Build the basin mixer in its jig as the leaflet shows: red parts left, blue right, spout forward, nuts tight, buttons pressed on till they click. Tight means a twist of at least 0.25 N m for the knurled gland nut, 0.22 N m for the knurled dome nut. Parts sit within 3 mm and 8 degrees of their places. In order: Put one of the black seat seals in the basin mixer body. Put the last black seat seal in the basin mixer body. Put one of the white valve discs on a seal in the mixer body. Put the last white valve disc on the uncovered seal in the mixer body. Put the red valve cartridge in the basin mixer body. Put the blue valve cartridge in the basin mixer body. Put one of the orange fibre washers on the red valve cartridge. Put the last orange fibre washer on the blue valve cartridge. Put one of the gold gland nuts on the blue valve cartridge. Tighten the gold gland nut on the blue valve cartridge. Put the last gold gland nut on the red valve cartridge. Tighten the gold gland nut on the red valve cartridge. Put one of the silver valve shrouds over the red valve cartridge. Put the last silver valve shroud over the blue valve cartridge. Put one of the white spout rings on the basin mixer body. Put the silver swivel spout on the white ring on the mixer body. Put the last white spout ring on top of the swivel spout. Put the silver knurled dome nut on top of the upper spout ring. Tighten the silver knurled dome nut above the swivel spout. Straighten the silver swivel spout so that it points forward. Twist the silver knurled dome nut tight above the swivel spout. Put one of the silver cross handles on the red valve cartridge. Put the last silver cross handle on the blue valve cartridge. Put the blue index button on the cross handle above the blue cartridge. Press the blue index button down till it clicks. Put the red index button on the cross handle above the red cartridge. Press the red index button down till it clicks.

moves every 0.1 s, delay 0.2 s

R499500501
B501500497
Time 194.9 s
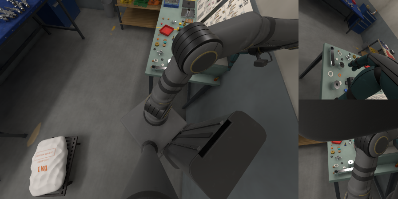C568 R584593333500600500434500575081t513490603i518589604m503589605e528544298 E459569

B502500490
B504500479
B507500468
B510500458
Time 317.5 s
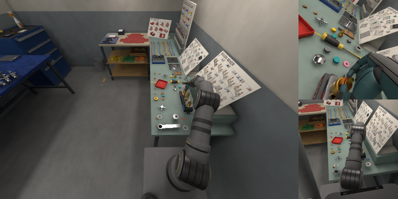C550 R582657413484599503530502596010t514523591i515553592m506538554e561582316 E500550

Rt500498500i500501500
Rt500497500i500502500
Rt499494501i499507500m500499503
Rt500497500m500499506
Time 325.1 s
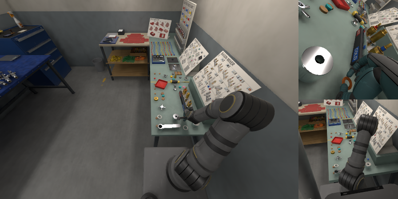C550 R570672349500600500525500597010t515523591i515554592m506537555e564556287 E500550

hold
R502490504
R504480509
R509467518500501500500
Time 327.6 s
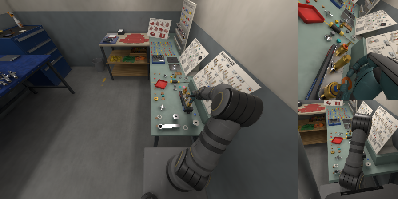C550 R583649375493600503530499596010t515523591i515554592m506538554e561556289 E500550

R501512500
R500513500
R500513501500500501500
R500511500
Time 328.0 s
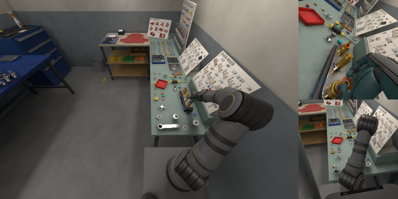C550 R583653375489599506530498595010t515523591i515554592m506538554e566557289 E500550

hold
R501503500
hold
hold
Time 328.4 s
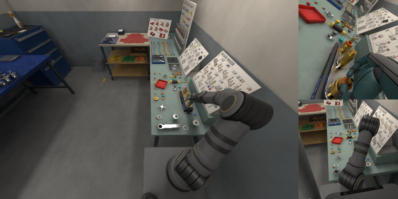C550 R583656375488599506530498595010t515523591i515554592m506538554e568559290 E500550

hold
Rt500501500i501497499
Rt500501500i500499500
Rt500499500i500501500
Rt500498500i500502500
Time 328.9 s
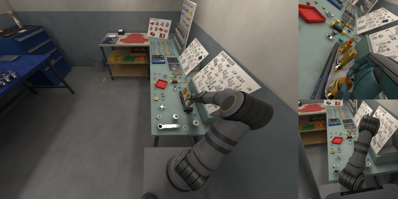C550 R583656375488599506530498595010t515523591i515554592m506538554e568559290 E500550

Rt500497500i500503500
Rt499494501i499507500m500499503
Rt500497499i499506499m500500505
Rt500498499m500499506
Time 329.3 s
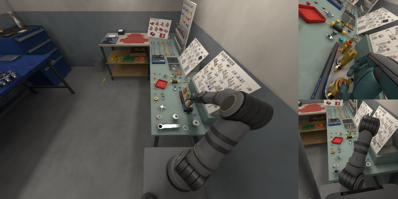C550 R583656375488599506530498595017t514518591i515559592m506537556e568559290 E500550

hold
Rm499500503
R500497500
R500492500i500499500m500500501
R500486500
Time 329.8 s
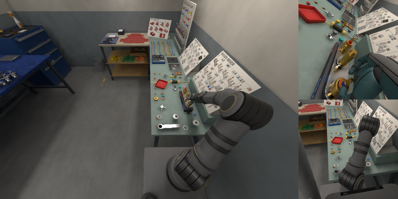C550 R583656375488599506530498595019t514518590i514561591m505536562e568559290 E500550

R500480501
R500475501
R500473501
R500478500
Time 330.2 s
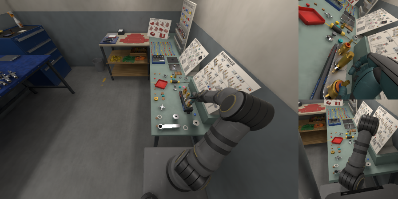C550 R583651375488599506530498595018t514518590i514560591m505536562e565556288 E500550

R500486500
hold
hold
hold
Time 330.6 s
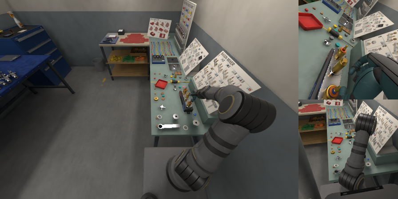C550 R583644375489599506530498595018t514518590i514560591m505536562e562554286 E500550

hold
Rt500499504i499504505m500500504
Rt500491511i500512512m499502518
Rt501480513i501522512m499520535
Rt501476509i506522507m500547537
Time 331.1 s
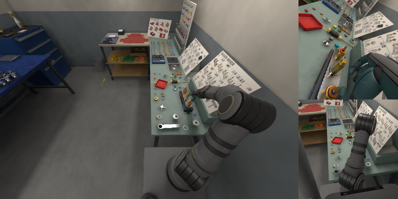C550 R583644375488599506530498595028t514513598i513570601m505536574e562554286 E500550

Rt500482503i505515501m501545523
Rt498491499i505505499m501532507
Rt498496499i502501500m501516500
hold
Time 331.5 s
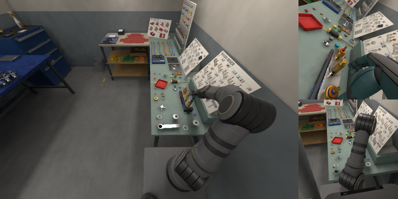C550 R583644375488599506530498595081t514492604i519588605m505582606e562554286 E500550

hold
Rm500501500
R499500501t500502501i500497501m500497500
R493497503500498499500t500508501i500491501m500491500
R484496507500495499500t500512501i500488501m500488500
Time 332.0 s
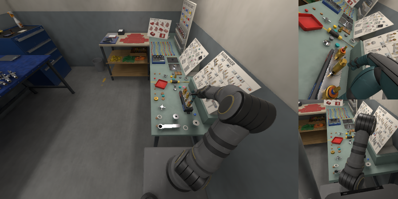C550 R583644375488599506530498595081t513490603i520588605m506590605e562554286 E500550

R469497513499491498500t500512501i500490500m500488500
R455501519499487498500i500491499m500489500
R444507523499484497500t500505499i500498500m500495500
R439510524499482497500t500503498i500497500m500496500
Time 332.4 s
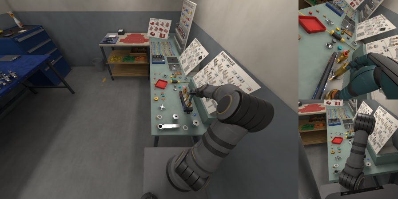C550 R576644378490599504523498597061t513502606i520575606m506576605e560554288 E500550

R438513525499482497500t500497500i500497500m500497500
R438514525499482497500t500509500i500490499m500491499
R438516525500482497500t500503500i500499500m500499500
R438517525500482497500t500511499i500498500m500496499
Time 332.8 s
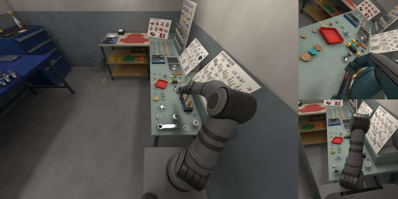C550 R557647386493600501504499600054t513504605i520570606m505570605e555557295 E500550

R438519524500482497500t500499499i500504500m500503500
R439520524500483497500m500503500
R443521522501484497500
R449521520501485497500
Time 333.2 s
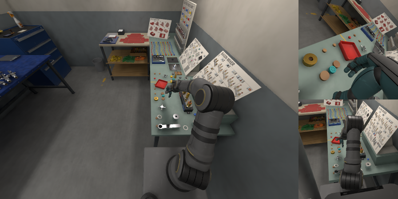C550 R536653394496600499483500599044t513511604i520569605m506568605e550564305 E500550

R460520515501488498500
R472517511501492499500
R485512506
R494506502501498500500
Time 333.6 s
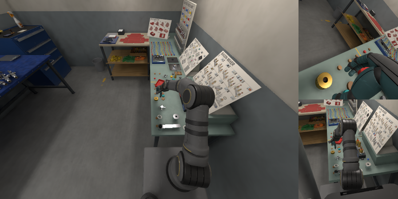C550 R519661400500600499466501594049t513508604i520570605m506570605e545571312 E500550

hold
hold
hold
hold
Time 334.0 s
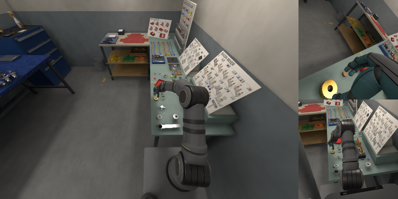C550 R517662401500600500465500594049t513508604i520570605m506570605e544572313 E500550

R501510500
R501520499
R501529499
R501530499
R501526500
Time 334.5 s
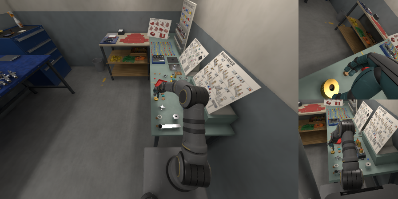C550 R517666401500600500465500593049t513508604i520570605m506570605e544575315 E500550

R501520500
R500511500
hold
hold
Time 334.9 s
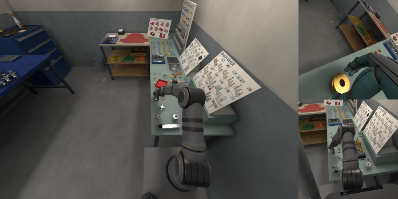C550 R518675401500600500465500594049t513508604i520570605m506570605e545579318 E500550

hold
R501500500t500504500i500497500m500497500
Rt500506500i500495500m500495500
Ri500495500
Rt500505500i500495500m500495500
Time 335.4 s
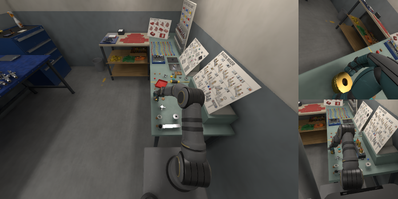C550 R517675401500600500465500594046t513510604i520569605m506569605e545579318 E500550

Rt500504500i500495500m500495500
Rt500504500i500495500m500495500
Rt500499500i500498500m500495500
Rt500504500m500499500
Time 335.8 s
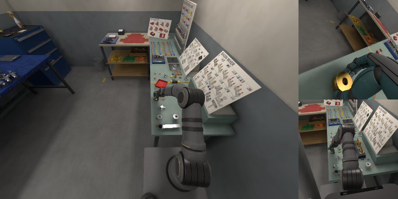C550 R518675401500600500465500594035t513515604i520563605m506562605e545579318 E500550

Rt501514498i500495499m500496499
Rt502523495i499490498m500492497
Rt502523494i499489498m499490497
Rt502523493i499487497m499488496
R500499500
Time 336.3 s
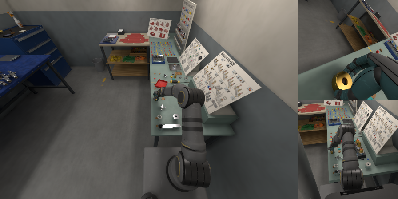C550 R518675401500600500465500594032t513517604i520562605m505561605e545579318 E500550

R500496500i498486497
R500492500
R501488500
R501485499
R501482500
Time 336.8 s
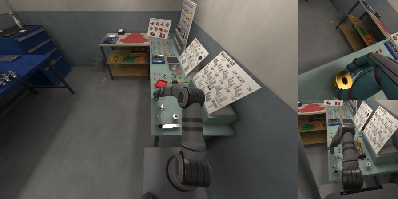C550 R517674401500600500465500594031t513517604i520562605m505560605e545578317 E500550

R500481500
R500485500
hold
hold
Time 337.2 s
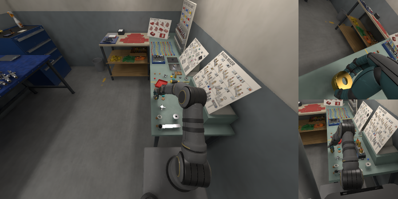C550 R517668401500600500465500594031t513517604i520562605m505560605e545575315 E500550

hold
hold
R508492497500497500500
R517485494500493500500
R531478489500486500500
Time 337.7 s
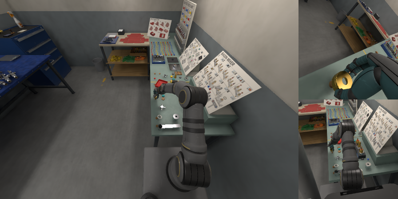C550 R517667400500600500464500593031t513517604i520562605m505560605e545574315 E500550

R542475484500481500500
R550473482500477500500
R553473480500476500500e553500477
R554475480500475501500e547503477
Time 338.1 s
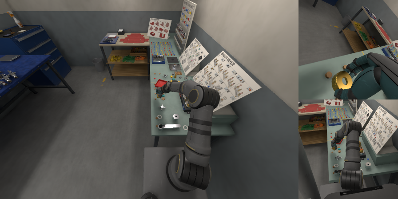C550 R529660396501600500447500585031t513517604i520562605m505560605e560572310 E500550

R554477479500475501500t501523494e540505479
R554479479499475501500e536509482
R554480479499475500500
R554481479499475500500
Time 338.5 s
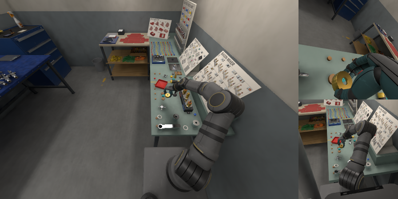C550 R545653390500600501428500570031t513517604i520562605m505560605e575573303 E500550

R554482479499475500500
R554483479500475500500
R553485480500476500500
R550488481499477501500
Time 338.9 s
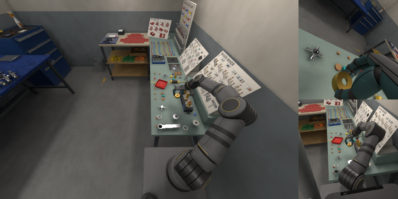C550 R562647383501600500412500547031t512517604i520561605m505560605e582577299 E500550

R546491482499479500500
R536496486499483500500
R526501490499488500500
R515503494499493500500
